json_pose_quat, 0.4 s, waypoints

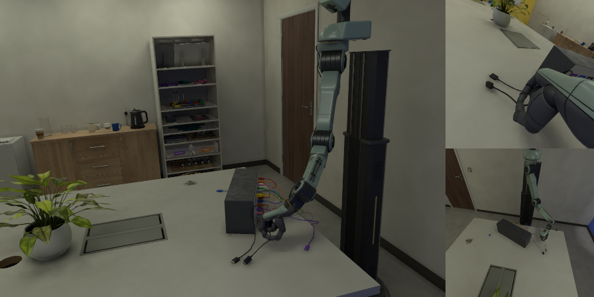R 534 363 816, 17 16 -97, 69 -73 0, 0, tips 22 48 129, 25 63 131, 8 54 76, -13 52 67. Base. Camera 927 1598 1574, -16 -95 -26, -98 18 -5
{"arm": {"position": [0.534, 0.363, 0.816], "rotation": [0.045, -0.923, -0.366, -0.111], "gripper": 0.000, "thumb": [0.022, 0.048, 0.129], "index": [0.025, 0.063, 0.131], "middle": [0.008, 0.054, 0.076], "ring": [-0.013, 0.052, 0.067]}, "base": [0.000, 0.000, 0.000]}

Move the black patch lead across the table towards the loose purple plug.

{"arm": {"position": [0.501, 0.333, 0.783], "rotation": [0.038, -0.931, -0.349, -0.100], "thumb": [0.026, 0.068, 0.115], "index": [0.030, 0.043, 0.116], "middle": [0.008, 0.055, 0.076], "ring": [-0.013, 0.051, 0.067]}, "base": [0.000, 0.000, 0.001]}
